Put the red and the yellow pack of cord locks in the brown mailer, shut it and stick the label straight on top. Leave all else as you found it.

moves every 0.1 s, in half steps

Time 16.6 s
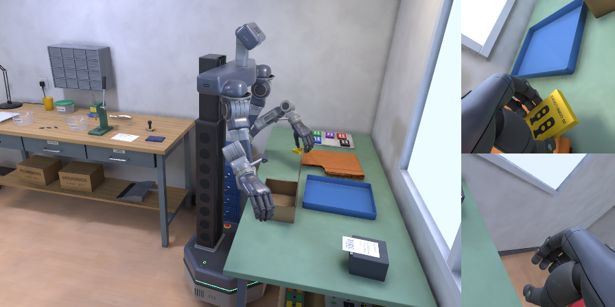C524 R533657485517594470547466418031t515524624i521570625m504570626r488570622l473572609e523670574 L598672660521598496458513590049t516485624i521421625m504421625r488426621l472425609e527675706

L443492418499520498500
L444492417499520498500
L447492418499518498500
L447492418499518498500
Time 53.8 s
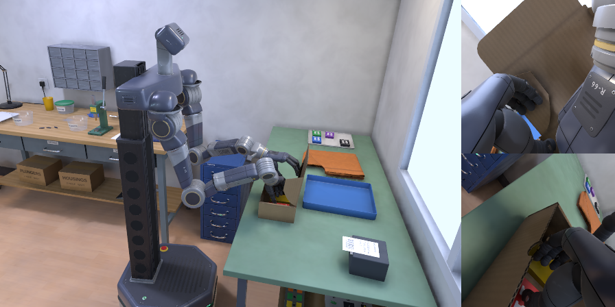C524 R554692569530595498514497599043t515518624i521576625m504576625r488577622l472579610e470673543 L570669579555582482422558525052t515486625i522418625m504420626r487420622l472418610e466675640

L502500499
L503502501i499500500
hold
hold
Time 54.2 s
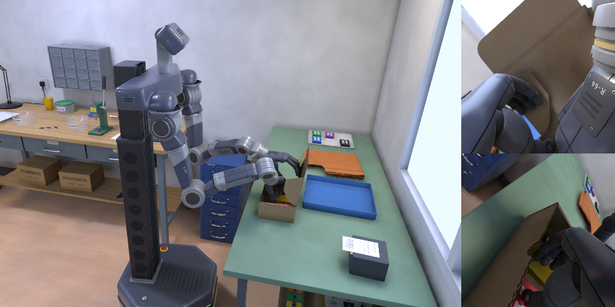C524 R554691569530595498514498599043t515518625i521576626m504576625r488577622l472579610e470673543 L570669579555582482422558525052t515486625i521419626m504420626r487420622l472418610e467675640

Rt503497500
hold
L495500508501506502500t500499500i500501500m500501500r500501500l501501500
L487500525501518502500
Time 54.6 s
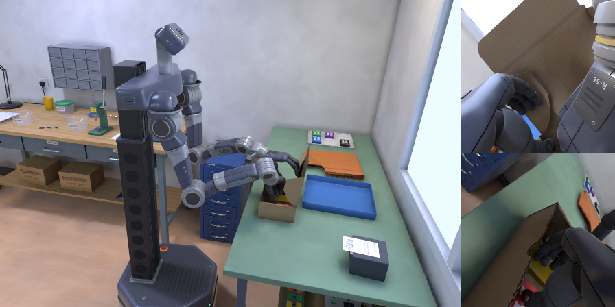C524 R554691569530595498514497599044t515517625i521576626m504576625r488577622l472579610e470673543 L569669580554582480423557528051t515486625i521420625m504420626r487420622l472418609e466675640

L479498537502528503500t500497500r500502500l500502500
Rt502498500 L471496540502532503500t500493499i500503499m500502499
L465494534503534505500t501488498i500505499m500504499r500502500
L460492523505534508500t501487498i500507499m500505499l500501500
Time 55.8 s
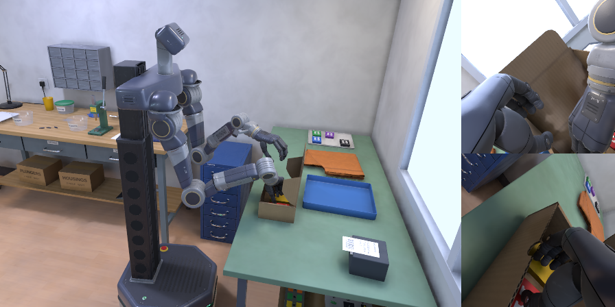C524 R554692569530595498514498599045t515516624i521577625m504576625r488577622l472579610e470673543 L554651583541587472429550550035t515477624i521427625m504426625r487426622l472424609e470675641

Rt501500501 L521424465496468493500t500501500i500502500m500503500r500502500l500502500
Rt501500501 L531424466497472495500t500497500m500501500
L543424470498476497500t500501500i500503500m500502500r500502500l500502500
L554424473500482496500t500497500i500501500m500501500
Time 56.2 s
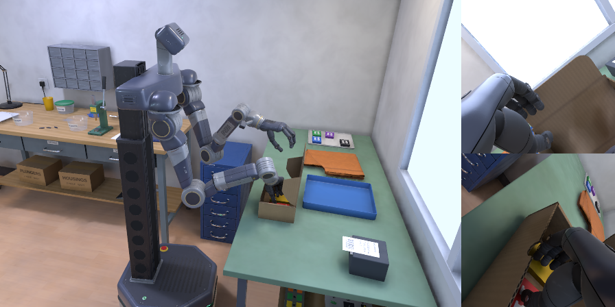C524 R554692568530595498514498599045t515517625i521577625m504576625r488577622l472579610e470673543 L563632575550584480421554530032t515476624i521429625m504429625r488429622l472427609e482667627

L556434476500486496500t500500501i500502500m500502500
Ri501502501 L553446478498486497500t500496500
L547474481498490497500t500499500i501502500m500502500r500502500l500502500
L542510487
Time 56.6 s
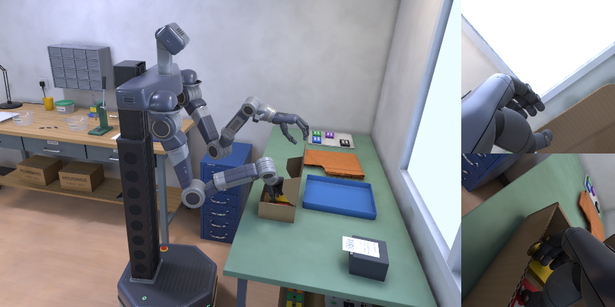C524 R554691568530595498514498599045t515517625i521577626m504576625r488577622l472579610e470673543 L574623570553583484420556523028t515474624i521431625m504431625r488430621l472428610e492656618

Rt500500499 L533534493499498498500t500498500r500503500l500503500
L526540495t500493499i500503500m500501500
L512534497501500497500t500499500i499500500r500504500l501504500
Rt500501500 L498524501500500496500t500496499i499503500m500502500
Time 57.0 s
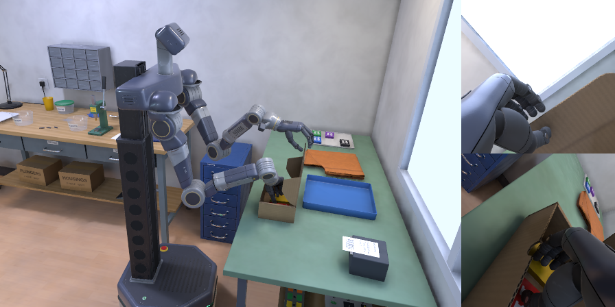C524 R554692568530595498514497599045t515517624i521577626m504576625r488577622l472579610e470673543 L579631569554582485421557523023t515470624i521433625m504432625r488434621l472432610e491658621

L492512503t500501500i500503500m500503500
Ri501502500 Lt500498500i500502500m500501500
L498500501t500492498i500504499m500502499
Lt500501500i500501500m500501500r500504500l500504500
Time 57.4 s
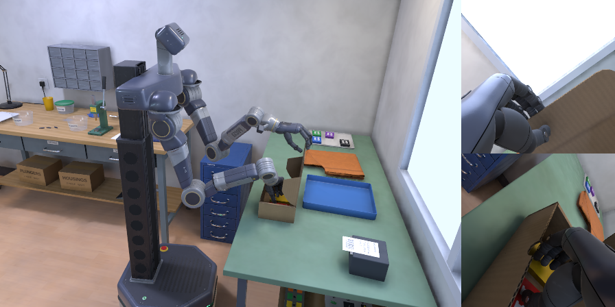C524 R554692568530595498514497599045t515517624i521577625m504576625r488577622l472579610e470673543 L578632569555582484421557522015t515466623i521437625m504434625r488435621l473433610e489660622

Ri501501501 Lt500497499i500503499m500502499r500505500l500505500
Lt500500502i500503501m500504501l500505500
Lt500499501r500505500l500506500
Lt500499501i500503501m500504501r500505500l500506500
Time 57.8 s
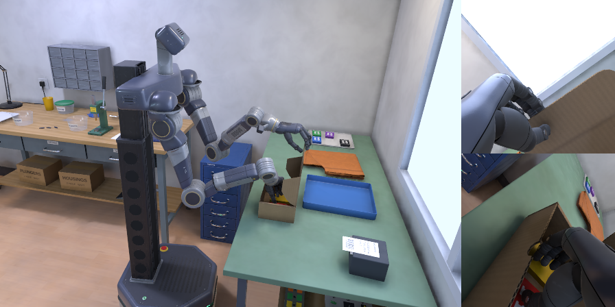C524 R554692569530595498514497599045t515517624i521576626m504576625r488577622l472579610e470673543 L578632569555582484421557522012t515466624i521439626m504438626r488442622l473441610e489660622

Lt500496500i500506500m500506500r500505500l500506500
Li500507500m500506500r500505500l500505500
Lt500495500i500507500m500506500r500505500l500501500
Rt501501500i501501500 Lt500500499i500504500m500506500r500500499
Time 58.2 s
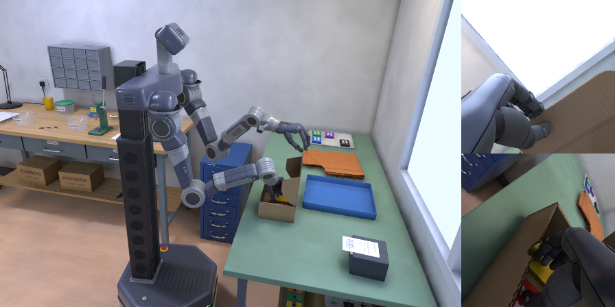C524 R554692569530595499514497599044t515517624i521577626m504576625r488577622l472579610e470673543 L578631569555582484421557523005t515465625i521444627m504445626r487446622l472445610e489660622

Rt501502501 Lt500495498i500504498m500501499r500501499l500502499
Lt501490497i500507497m500501499l500502499
Lt501484495i499509496m500501498
Lt501483495l501501500
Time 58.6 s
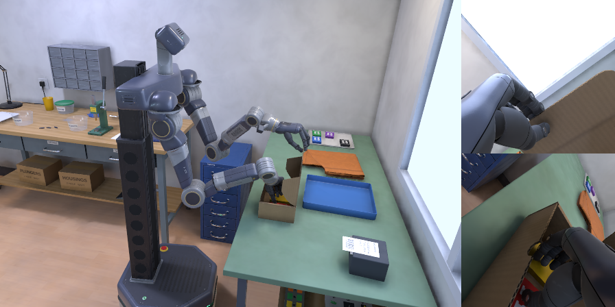C524 R554692568530595498514498599044t515518625i521577625m504576625r488577622l472579610e470673543 L578632569555582484421557523001t515463624i521447625m504447625r487446621l472446609e489660622

Rt501501500 Lm500502499r501502499
Ri501500501 Lt501485495
Rt502500500 Lt501486495
Ll501502499
Ri501500500 L497500502499500498500
L484504505496500491500
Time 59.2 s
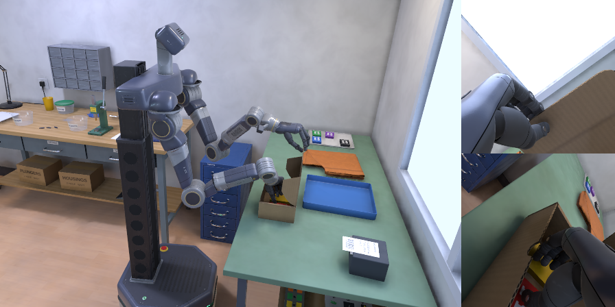C524 R554691569530595498514497599044t515517625i521576626m504576625r488577622l472579610e470673543 L578632569555582485421557523001t515463624i520447626m504447625r488446621l472446609e489660622

Rt502501499 L468508509493500481500
L458512513492500477500
L457516511492500477500
L460522512492500477500
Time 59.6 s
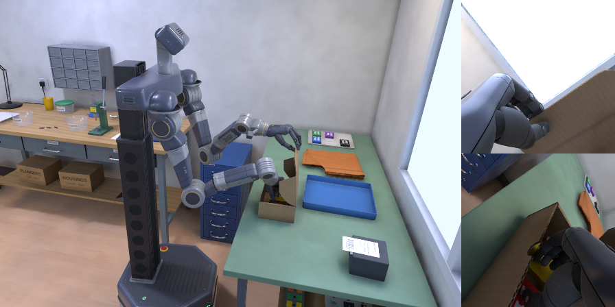C524 R554692569530595498514497599044t515518624i521577625m504576625r488577622l472579610e470673543 L570632571568571481432570520001t515462624i520446626m504447625r488446621l472445609e479668629

Rt501500500 L463530512491500475500
L469536511490498473500
L475544509490498473500
Rt502500501 L483552506491500475500
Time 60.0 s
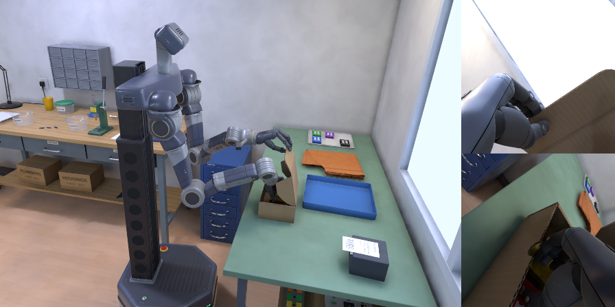C524 R554692569531595498514497599044t515518624i521577625m504576625r488577622l472579610e470673543 L562636573582553477449585515000t516460623i520446626m504446625r488446621l472443610e466675640

Ri501499501 L492558503493500478500t500490497m500504498l502504499
L500558500494500487500
L506556498497502495500i500510496m500505497r500503499l499500500
Ri501500500 L511552498499500498500
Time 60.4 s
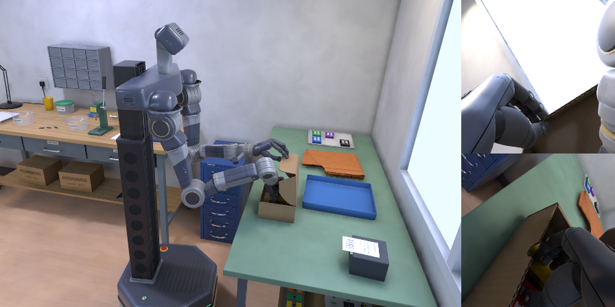C524 R554691569530595498514497599044t515517625i521576626m504576625r488577622l472579610e470673543 L561646573587542475460591512001t515461624i521446626m504445625r488447621l474447609e460677646

L512546497t500491497i500507498m501504498r500501500l499500500
L511534498t500495498i499503499m500503499r500501500l501500500
L506520498500500507500t500497499i499500500m500502500r500499499l501499500
L492506503503500515500t500498499i499499499m500501500r500498499l501497500
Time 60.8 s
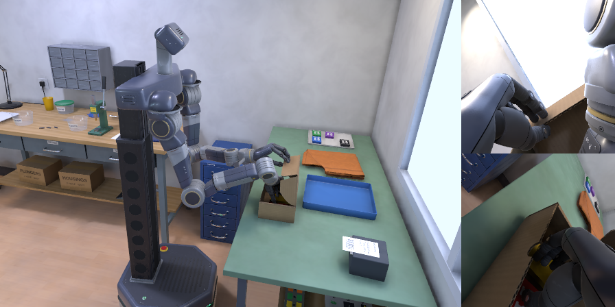C524 R554692569530595498514498599044t515517625i521576625m504576625r488577622l472579610e470673543 L562650573588541475461591511010t515467625i520443627m503441626r487445622l473446609e460677646

L480498506505500523500t501496499i500501499m500503499r501500499l500499500
Ri501500500 L478490502507500526500t501498499i500501499m500502499r500499500l500498500
L482484497507500526500t500501499i500498499m500500498r500496500l500495500
L484480494508500528500t500510499i500487499m500491499r500490500l498486500
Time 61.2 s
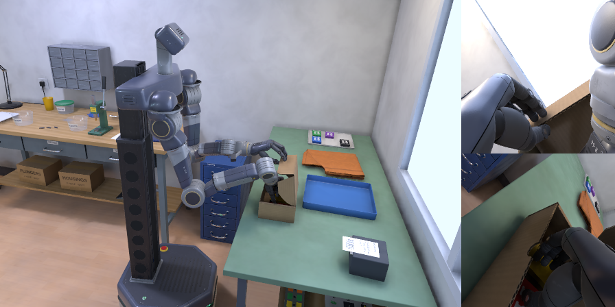C524 R554692569530595498514498599044t515518625i521576625m504576625r488577622l472579610e470673543 L558648574580556478446583515011t515466625i520441626m503439626r488443621l474443609e460677645

R496510498 L486476490508500528500t500504499i501494499m501497499r500495501l499493500
R494494499 L492470488507502529500t500509500i501488499m501490499r500490501l500491500
R490472499t501501499i501500500r500498500l501498500 L500464488508502531500t500504500i501496500l500494500
R481444500500500500500t500505499i500498500m500499500 L507458488509500532500t500507500i500494500m500490499r500491500l500491500
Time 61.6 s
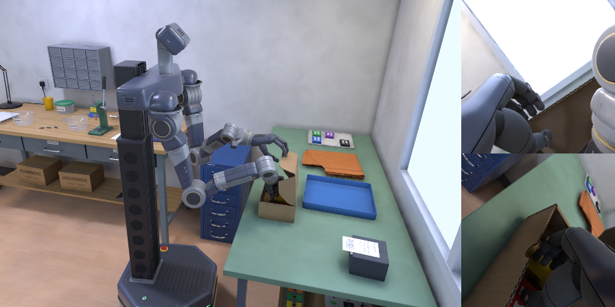C524 R554689568529596497514498599043t516518625i522576625m504576625r488577622l472578610e470673543 L556642571565574481429567520031t515475624i521428625m504429624r488431622l473430609e469674635

R470428498t499510499i499495500m500498500r500496500l500497500 L510454486510500534500t500505500m500496500
R460428490503504501500t499502500i499497500m500497500l500499500 L513452487511500536500t500506500i500497500m500498501r500495500l500494500
R453438483504510500500t499500500m500499500r500497500l500497500 L519452488511500536500t500506500i500496500m500498501r500495500l500495500
R445456474507518500500t500504499i500497499m500497500 L525456487511500536500l500496500
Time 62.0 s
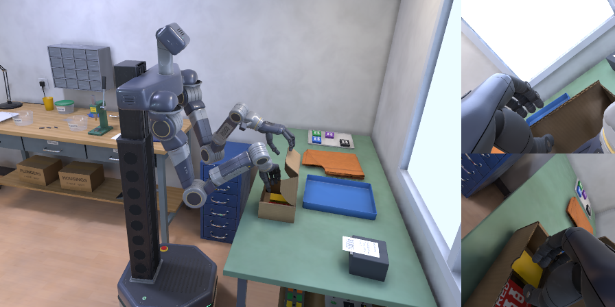C524 R546674566530595498518496598035t515523624i521573625m504574625r488573622l472575610e470672542 L559633568542590488414544525042t515481624i521425625m504424625r488424622l473422609e485660617

R440474465512524500500t500499500i500499500m500501500 L529466486511500536500t500504500i500496500m500497500r500496500l500496500
R436482460513528499500t500503500i500498500m500499500r500499500 L540482481510500534500t500503500m500497500r500497500l500497500
R437484462513528499500t500498501m500497501r500499500l500499500 L553498478510500534500t500504500i500496500m500496500r500496500l500496500
R445486466512526500500t500501500m500499500 L558510479508500531500
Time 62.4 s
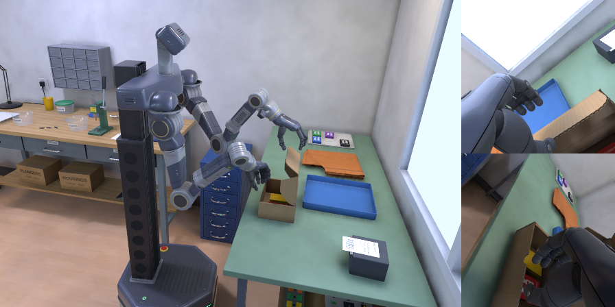C524 R532669557531595501537486592031t515525624i521570625m504572625r488571622l473573610e458676544 L567629564516599496405516527050t515486624i521421625m504420625r488420622l473418609e497642607

R454490473510522501500t500506499i500497500m500498500 L555516481506500525500
R474494486t500499500i500500501 L534512490503498515500
R492498498m500498500
Ri500501500 L500500504499500498500
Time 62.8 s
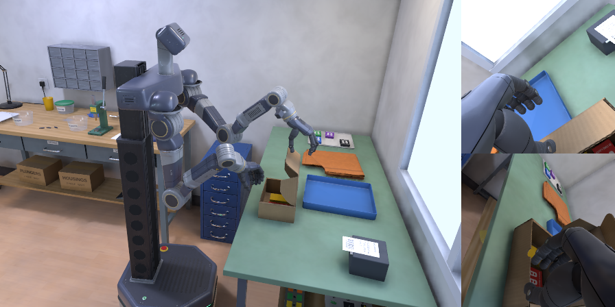C524 R526668554531595503546482587030t515525624i521570626m504570625r488571622l473573610e452677546 L575631561502600499404503527054t515488624i521419625m504419625r488418622l473416609e502632605

hold
hold
R498500501
hold
L497498502
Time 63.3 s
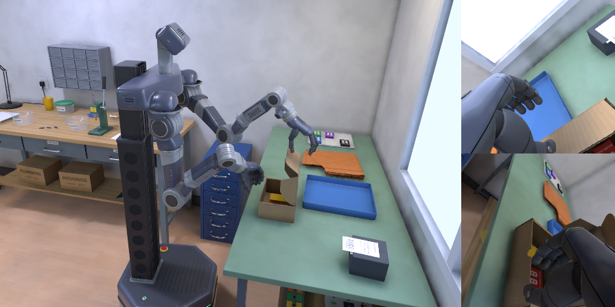C524 R526668553531595503546483587031t515524624i521570625m504570625r488571622l473573610e452677546 L575631561503600499404503528054t515488624i521419625m504419625r488418622l473416609e502633605

L495498503
hold
hold
hold
R500498481507510500500 L501516502502500503500
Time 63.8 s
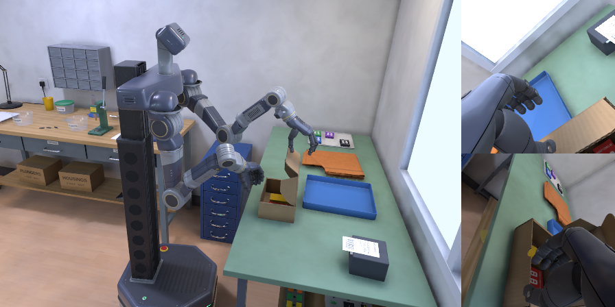C524 R526668553531595503546483587031t515524624i521570625m504570625r488571622l473573610e452677546 L574631561503600499404503528054t515488624i521419625m504419625r488418622l473416609e502633605

R501498461513518499500r500499500l500499500 L502534503502500506500
R501500450516520499500 L485536507500500504500
R502500444516524499500 L466530510t500499500i500501500m500501500r500501500l500501500e477536501
R503500441518526498500 L459532510502500503500
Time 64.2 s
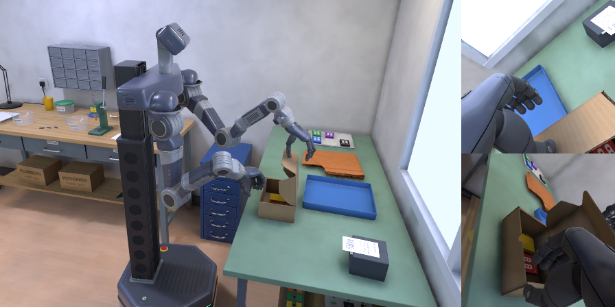C524 R527668543532594509559473576031t515524624i521570625m504570625r488570622l472572610e451677546 L572638562500600500404500528053t514487624i521419625m504419625r488418622l473416609e500638606

R503500441519524500500 L462534510502500506500t501497500i500503500m500503500r500503500l500503500
R506500444518524498500t500504500i500497500m500499500 L472538508502500511500t501495500m500501500
R510500446517526496500t500499500i500499500m499500500 L483542506503500512500t501490500i500505500m500502500r500504500l500505500
R516500447515526497500t500504500i500498500m500499500 L491540504503500512500t502485498i500507499m500503499r500503500
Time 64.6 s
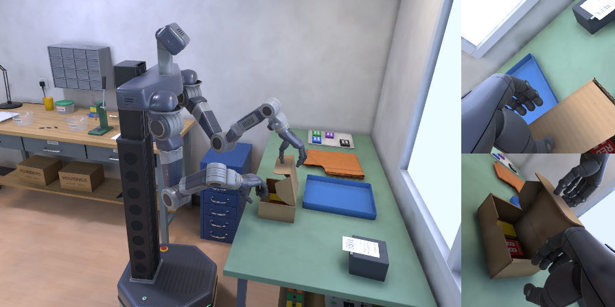C524 R529668530536592516571462559028t515525624i521568625m504569625r488570622l472572610e451677545 L565646564493600502404493528045t515482624i521422625m504421625r488422622l473420609e496643607

R522500450514526496500t499500500r500499500l500499500 L497538502505500511500t501488499m500504500r500504500l499504500
R530500454510526494500i500501500 L497534502501500502500t502488498i500506499m500505499r500505500l499505500
R537500455509526492500t500499500i500501500 L491528504497500488500t501499500i500501500m500502500
R544500457509526492500 L482524505494500475500t501503501i500500501
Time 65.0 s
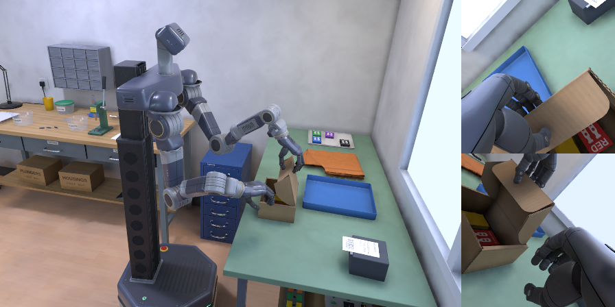C524 R536668519543589517579454539028t515526624i521569625m504569625r488569622l472571610e453677544 L564653564492600502404492528030t515471622i521428624m504426624r488427622l472426609e494647608

R549500461506528491500i500499500 L475522506491500468500t500504501m500499501
R557500463505528490500 L472522508489500464500
R564502466504528488500l500499500 L470522509489500464500t500496500i500504500m500502500r500503500l500502500
R568502468501530487500t500504500i500498500m500499500 L469526511489500464500
